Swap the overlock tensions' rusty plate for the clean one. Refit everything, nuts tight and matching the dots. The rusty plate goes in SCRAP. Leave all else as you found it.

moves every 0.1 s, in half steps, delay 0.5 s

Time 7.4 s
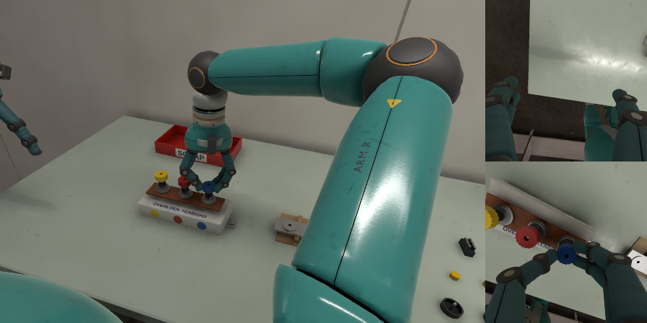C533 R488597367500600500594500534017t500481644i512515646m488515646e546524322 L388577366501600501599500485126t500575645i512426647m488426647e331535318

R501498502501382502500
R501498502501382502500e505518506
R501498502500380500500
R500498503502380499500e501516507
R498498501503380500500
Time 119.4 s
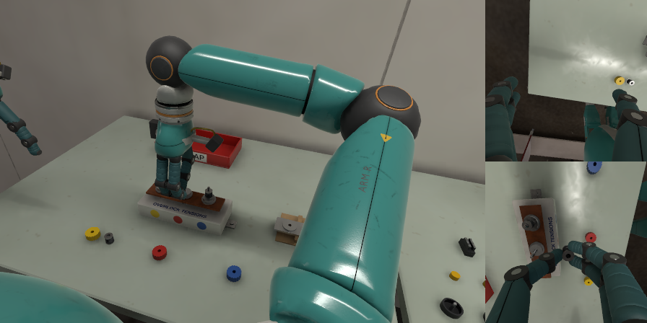C533 R476590351500600501473501404005t500488645i512511646m488511646e547539330 L388577366501600501599499485126t500575645i512426647m488426647e331535318

R500568500
R501544502
R500522500
R500508500
R500502500
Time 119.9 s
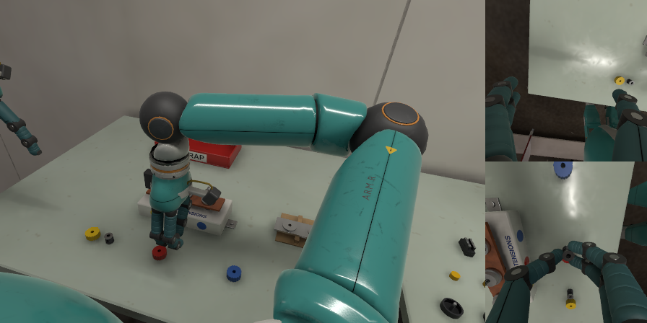C533 R476609338500600500473500404005t500488645i512511646m488511646e550548331 L388577366501600501599500485126t500575645i512426647m488426647e331535318

hold
hold
Rt500504499i500497499m500497499
R500500500500498500500t500501500i500500501m500499500
Rt500498500i500502500m500502500
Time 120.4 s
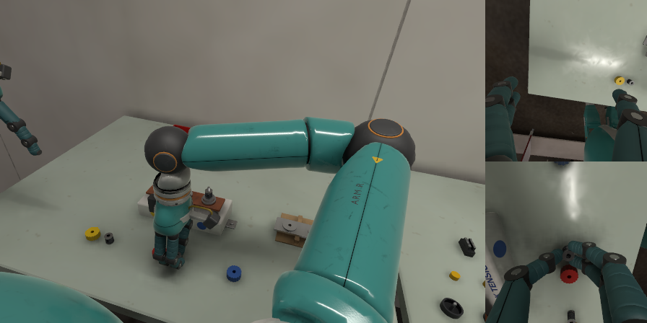C533 R476618338500600500473500404005t500488645i512511646m488511646e550552332 L388577366501600501599500485126t500575645i512426647m488426647e331535318

R500498500t500497500i500503500m500503500
R500494500t500496500i500504500m500504500
R500488500t500495500i500505500m500506500
R500474500
R500456500i500503500m500503500
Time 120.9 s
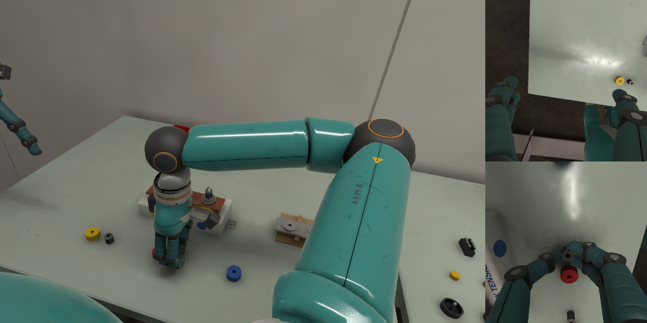C533 R476618338500600500474500403007t500487645i512511647m488511647e550552332 L388577366501600501599500485126t500575645i512426647m488426647e331535318

R500432500
R501414504e498452486
R507410518500502500500e500448482
R516420537
R525448563
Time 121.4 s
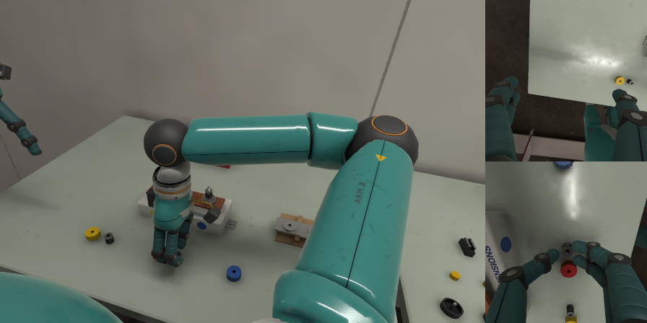C533 R476614338500600500474500403018t500482645i512517646m488517647e550550331 L388577366501600501599500485126t500575645i512426647m488426647e331535318

R534478582
R536496590
R537506588e500514506
R531528572e498516507
R522548553
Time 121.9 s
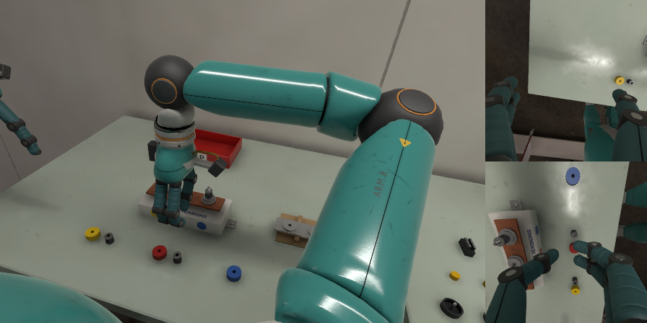C533 R478592344499600500473500404019t500481645i512518646m488518647e551539327 L388577366501600501599500485126t500575645i512426647m488426647e331535318

R512550529
R504536510
R500520500
hold
hold
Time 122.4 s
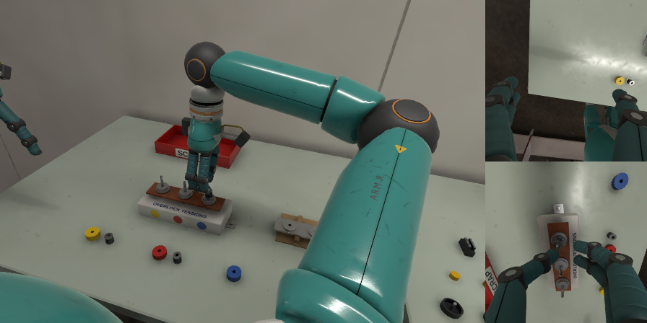C533 R488596366500600499473499404019t500481645i512518646m488518647e552545329 L388577366501600501599500485126t500575645i512426647m488426647e331535318

hold
Rt500505500i500495500m500495500
hold
Rm500495500
Rm500498500
Rt500503499i500497499m500497499
Rt500506498i500495499m500495498
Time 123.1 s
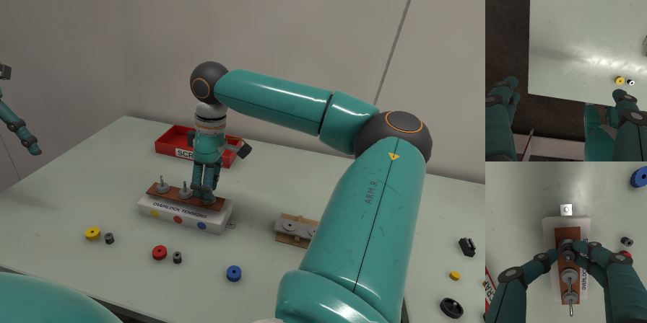C533 R489601368500600500473500404019t500481645i512518646m488518647e552547329 L388577366501600501599500485126t500575645i512426647m488426647e331535318

Rt500508497i500494498m500493498
Rm500494498
Rt500507497i500495498m500493498
hold
hold
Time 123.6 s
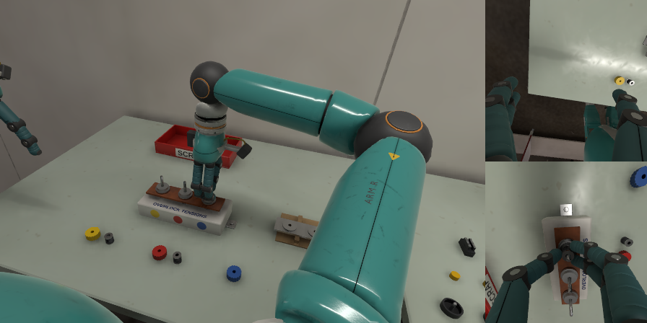C533 R489601368500600500473500404010t500486645i512513646m488513647e552547329 L388577366501600501599500485126t500575645i512426647m488426647e331535318

R500488500
R500474500
R500460500
R500452497
R502460485
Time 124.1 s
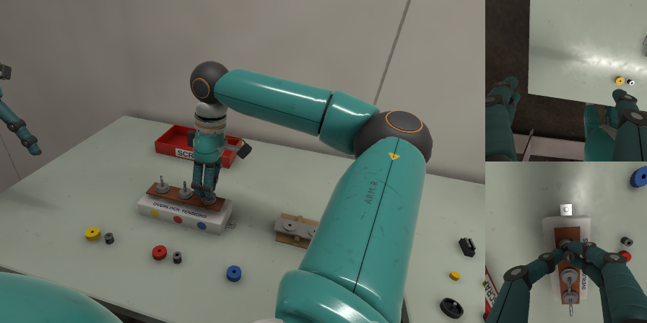C533 R489601368500600500473500404006t500488645i512511646m488512647e552547329 L388577366501600501599500485126t500575645i512426647m488426647e331535318

R507474465e514476483
R511486440
R513496417
R516500406
R517504403
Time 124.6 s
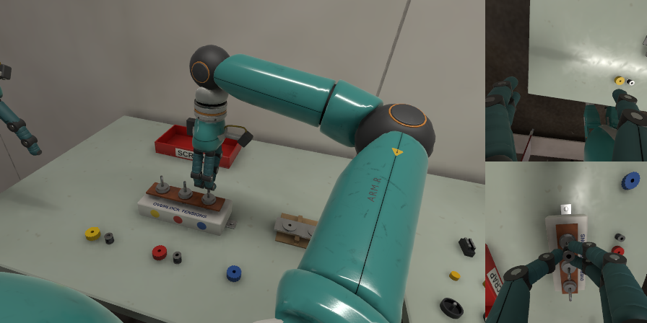C533 R489592367500600500473500404006t500488645i512511646m488511647e552543328 L388577366501600501599500485126t500575645i512426647m488426647e331535318

R516522409
R514544422e529504472
R508570451
R504588480
R502592496
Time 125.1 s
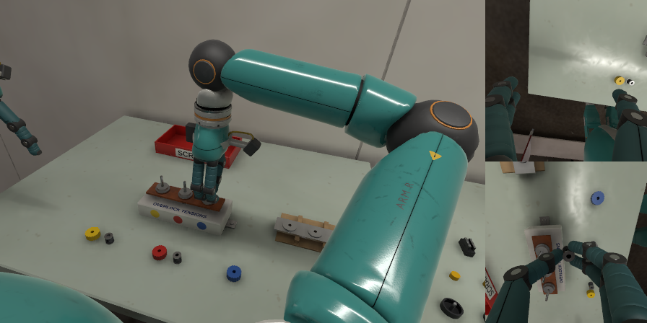C533 R492590347500600501473501404006t500488645i512511646m488511647e562540319 L388577366501600501599499485126t500575645i512426647m488426647e331535318

R500582500
R500558500
R500534500
R500516500
hold
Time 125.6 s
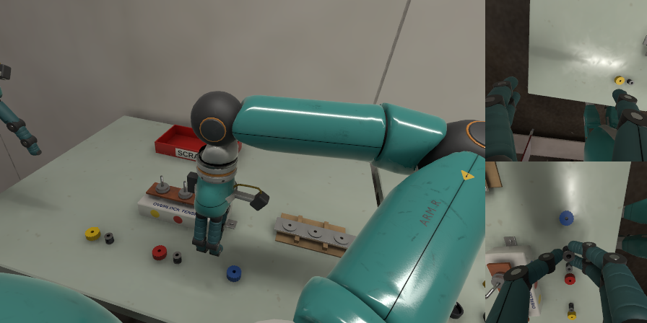C533 R494607333500600500473500404006t500488645i512511646m488511647e567547317 L388577366501600501599499485126t500575645i512426647m488426647e331535318

hold
Rt500505498i500496499m500495498
R500500500500498500500t500502499i500499499m500498499
Rt500499500i500501500m500501500
R500498500t500498500i500502500m500502500
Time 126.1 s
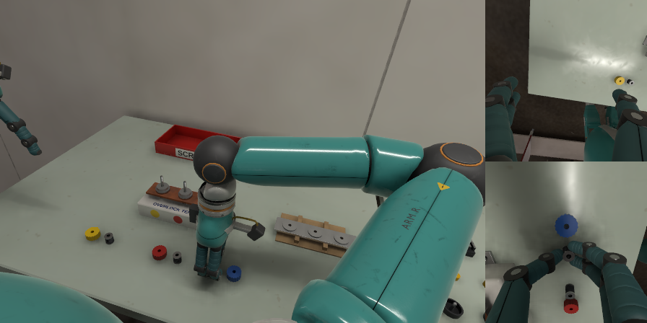C533 R494618333500600500473500404006t500488645i512511646m488511647e567553319 L388577366501600501599500485126t500575645i512426647m488426647e331535318

R500494500t500497500i500504500m500503500
R500490500t500496500i500505500m500504500e496486498
R500486500t500495500i500506500m500506500
R500482500t500495501
R500476500i500503501
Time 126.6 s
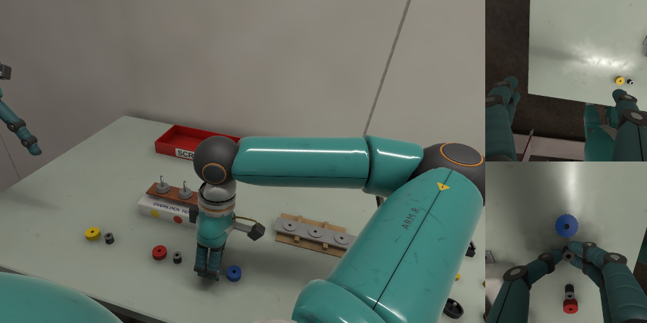C533 R494618333500600500474500403008t500487645i512512646m488512647e567552319 L388577366501600501599500485126t500575645i512426647m488426647e331535318

R500468500
R500460500t500499500
R500458500
R500472500
hold
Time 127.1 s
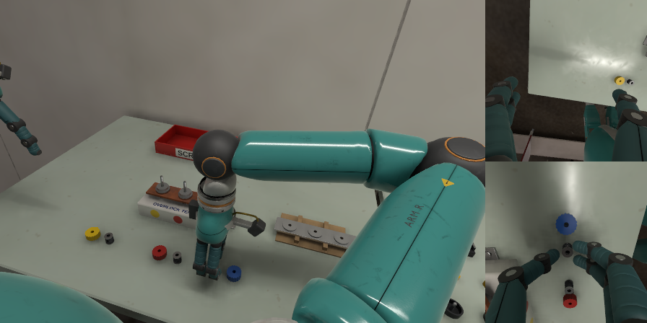C533 R494614333500600500474500403020t500481645i512518646m488518647e567549318 L388577366501600501599500485126t500575645i512426647m488426647e331535318

hold
hold
Rt500497501i500503501m500503501
Rt500484505i500516504m500516504
Rt500465505i500534504m500534504
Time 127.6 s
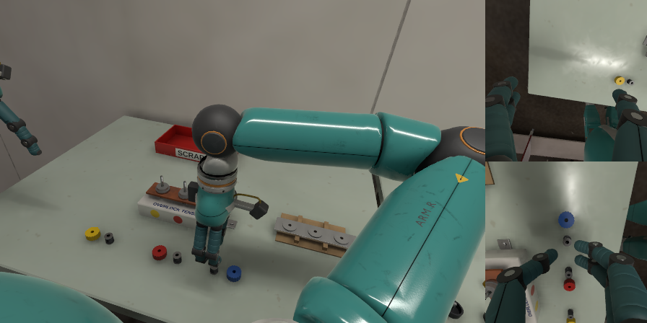C533 R494606333500600500474500403023t500480645i512519647m488519647e567546317 L388577366501600501599500485126t500575645i512426647m488426647e331535318

Rt500457501i500547500m500547500
Rt500462496i500537497m500537497
Ri500525495m500525495
Rt500486496
hold
hold
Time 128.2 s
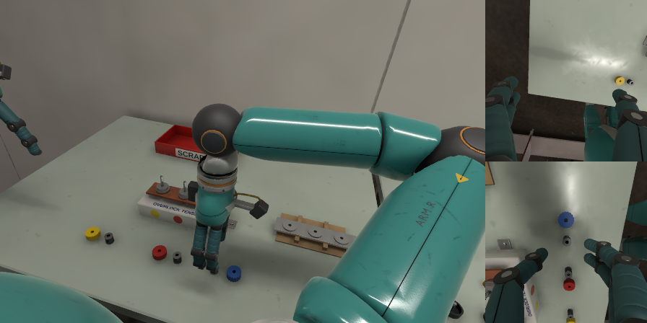C533 R494606333500600500474500403067t500457651i512541652m488541651e567546317 L388577366501600501599500485126t500575645i512426647m488426647e331535318

R500486503t500509500i500493500m500492500
R500472506t500513500i500489500m500489500
R496460514i500489499m500489499
R495456525t500509499i500490499m500490499
R493466541t500507499i500490499m500489499
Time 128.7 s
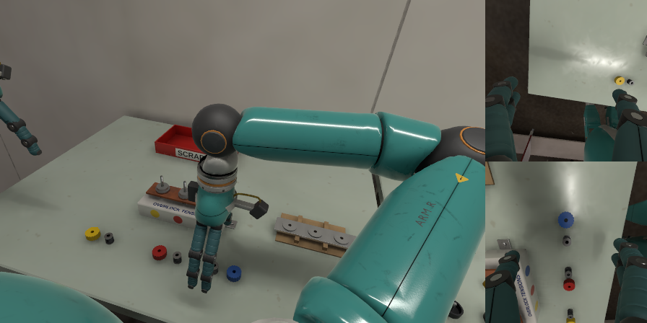C533 R494606333500600500474500403126t500424646i512573647m488573647e567546317 L388577366501600501599500485126t500575645i512426647m488426647e331535318

R489478555t500506500i500488500m500488500e478490517
R487488562t500506500i500488500m500487500
R489496563t500507500i500487496m500487495
R489500563t500508500i500488492m500488491
R489502563t500508500i500487486m500486485
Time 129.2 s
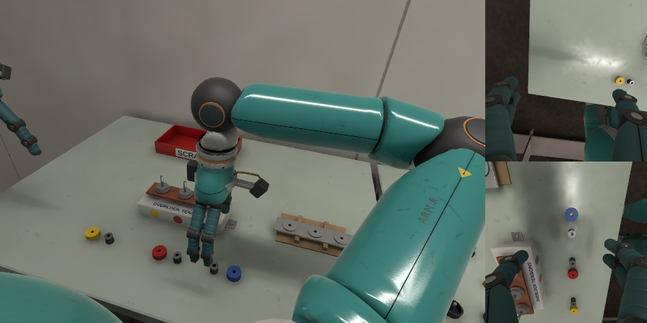C533 R493596338500600500474500403100t500440646i512557647m488557646e565542318 L388577366501600501599500485126t500575645i512426647m488426647e331535318

R490506562502502499500t500509498i500488487m500488488
R490514559t500509495i500489492m500489493
R491528548t500510491i500491497m500495498e479512518
R495542534t500511487i500496499m500495499e489516512
R496546517t500511489i500496500e495522510
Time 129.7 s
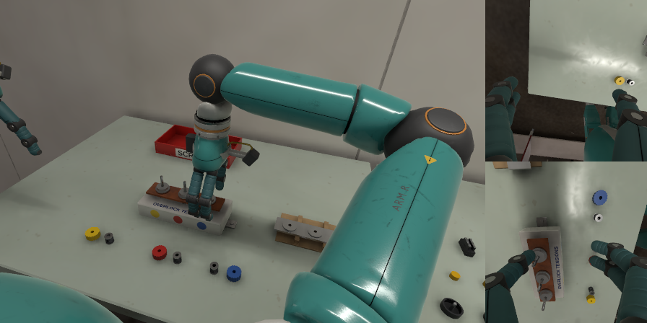C533 R490595354500600499474499403073t500449646i512539641m488538640e559543323 L388577366501600501599500485126t500575645i512426647m488426647e331535318

R498542504t500509493e501518504
R500530500t500507497m500499500
R500520500t500501501
Rt500496503i500498499m500497500
Rt500503500i500500499m500500501
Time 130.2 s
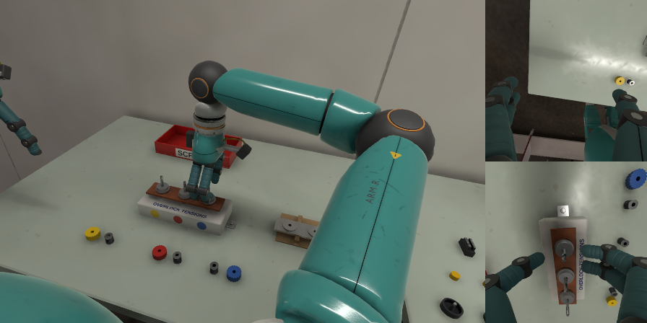C533 R489602367500600500473500404044t500465635i512526631m488526631e553547329 L388577366500600501599500485126t500575645i512426647m488426647e331535318

hold
Ri500501500m500501500
Rt500505499i500496501m500495500
Rt500505499
Ri500495500
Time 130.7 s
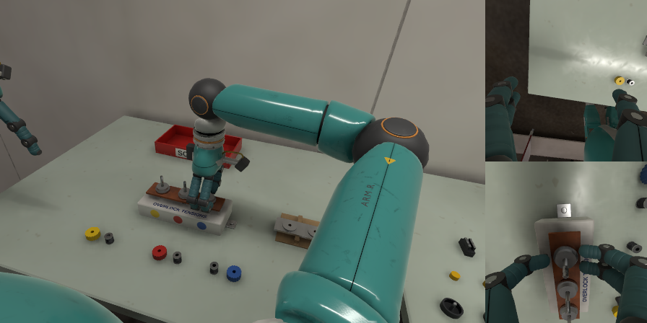C533 R488608367500600500473500404036t500470632i512523630m488523630e553550330 L388577366501600501599500485126t500575645i512426647m488426647e331535318

Rt500503500i500495500m500495500
Rt500499499i500499499m500499499
Rt500502498i500498498m500498498
Rt500505496i500496497m500495497
Rt500508496i500494497m500494497
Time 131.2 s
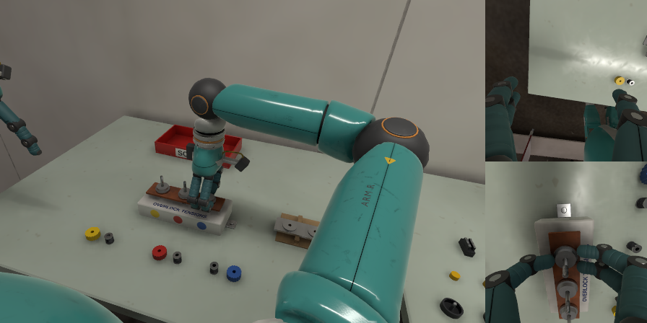C533 R488608367500600500473500404025t500478630i512520631m488519631e553550330 L388577366501600501599500485126t500575645i512426647m488426647e331535318

hold
Rt500509496i500492497m500492497
hold
hold
R500492500
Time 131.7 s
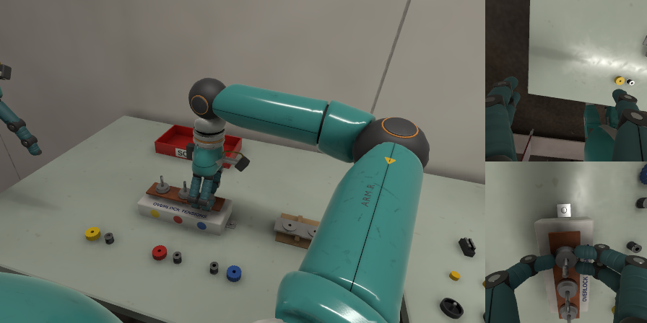C533 R488608367500600500473500404023t500478629i512518630m488518630e553550330 L388577366501600501599500485126t500575645i512426647m488426647e331535318

R500484500
R500474500
R500468500
R500458500
R500454497
R498462486
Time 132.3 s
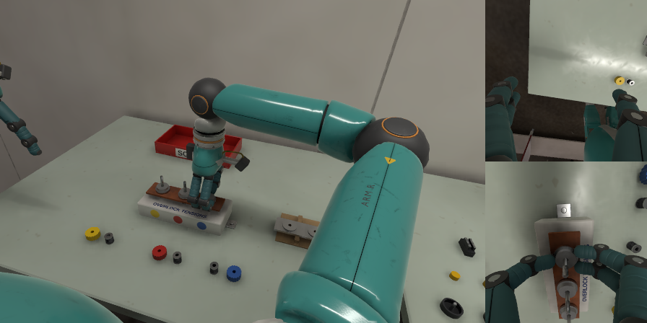C533 R488607367500600500473500404023t500478629i512518630m488518630e553549330 L388577366501600501599500485126t500575645i512426647m488426647e331535318

R496474469
R495486443e515482484
R493496422e523486480
R492502409e524488479
R491506407e517488483
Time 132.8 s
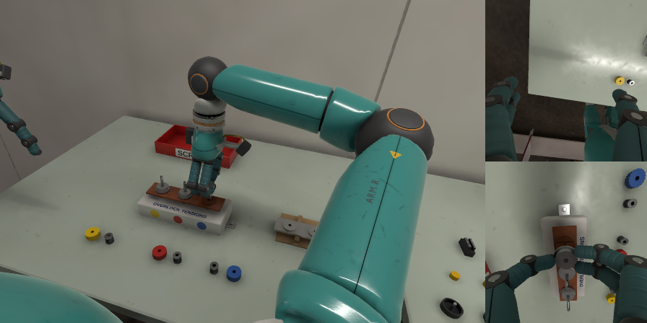C533 R488597366500600500473500404023t500478629i512518630m488518630e552545328 L388577366501600501599500485126t500575645i512426647m488426647e331535318

R491524417
R493550432
R497574457
R498588483
R499588496e499542514
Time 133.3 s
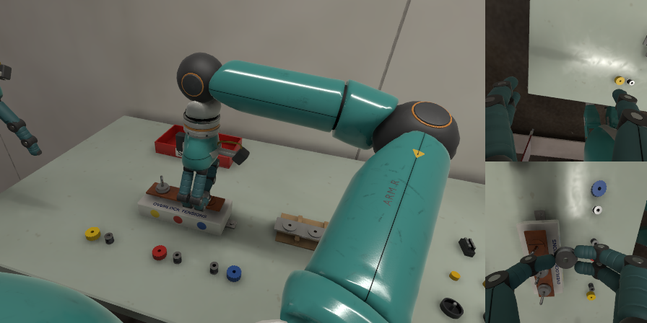C533 R486595347500600501473501404023t500478629i512518630m488518630e557541324 L388577366501600501599500485126t500575645i512426647m488426647e331535318

R500576500
R500554500
R500534500
R500514500
hold
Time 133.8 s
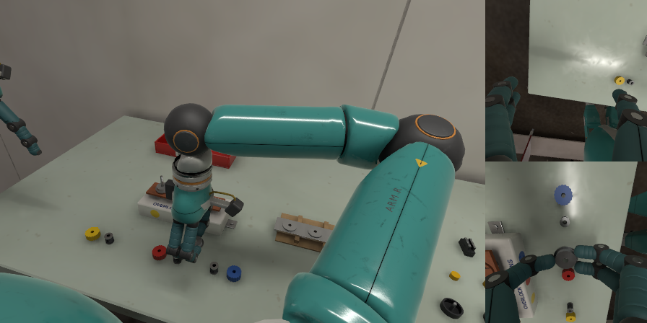C533 R485610335500600501473501404023t500478629i512518630m488518630e559547325 L388577366501600501599500485126t500575645i512426647m488426647e331535318

R500500500
hold
Rt500507497i500494498m500494498
Rt500503499i500498499m500498499
R500500500500498500500t500499500i500501500m500501500
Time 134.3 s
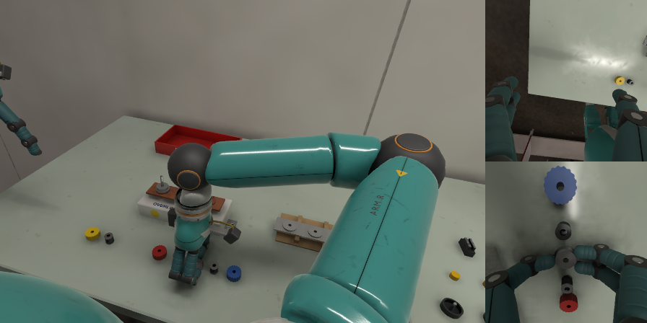C533 R485623334500600500473500404023t500478629i512518630m488518630e558554327 L388577366501600501599500485126t500575645i512426647m488426647e331535318

Rt500497500i500502500m500502500
R500498500t500496500i500504500m500504500
R500494500t500496500i500506500m500506500
R500488500t500498500
R500470500
R500450500
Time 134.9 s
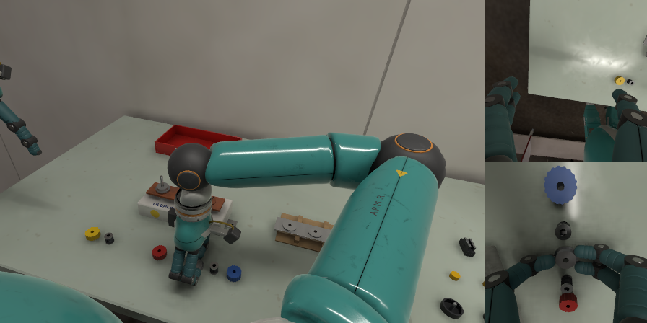C533 R485623334500600500474500403024t500477629i512518630m488518631e558554327 L388577366501600501599500485126t500575645i512426647m488426647e331535318

R500424500
R498404507500502500500e498448486
R491408529e486450493
R483426557
R476456582
